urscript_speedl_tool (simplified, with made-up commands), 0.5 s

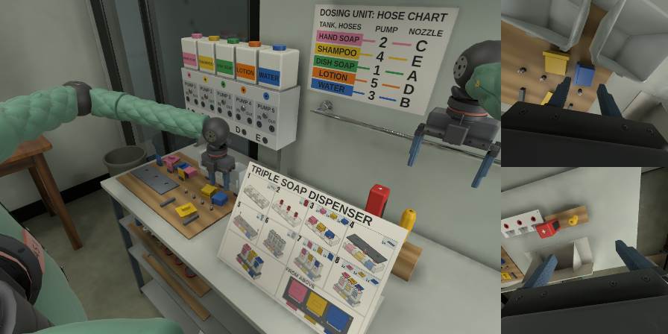R 405 319 512, 0 100 0, 73 0 -68, 110. L -111 583 838, 0 100 0, 85 0 -53, 50. Base. Camera 669, 0 52 85, 100 0 0

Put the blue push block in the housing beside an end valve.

right: speedl(in_tool([0.000, 0.001, 0.001, 0.00, 0.00, 0.00]), a=5)
right: rq_move(0)
left: speedl(in_tool([-0.002, -0.001, 0.012, 0.00, 0.00, 0.00]), a=5)
left: rq_move(139)
set_base([0.000, 0.000, 0.000])
